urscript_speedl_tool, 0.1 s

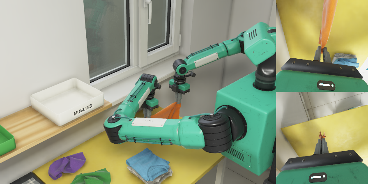R 222 979 1631, 0 100 -1, 67 0 -74, 2. L 46 980 1472, -1 100 0, 66 0 -75, 9. Base. Camera 1907, 0 49 87, 100 0 0

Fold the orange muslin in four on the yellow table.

speedl(in_tool([-0.024, -0.045, -0.014, 0.00, 0.00, 0.00]), a=5) # right
rq_move(248) # right
speedl(in_tool([-0.011, -0.047, -0.017, 0.00, 0.00, 0.00]), a=5) # left
rq_move(243) # left
set_base([0.000, 0.000, 0.00])
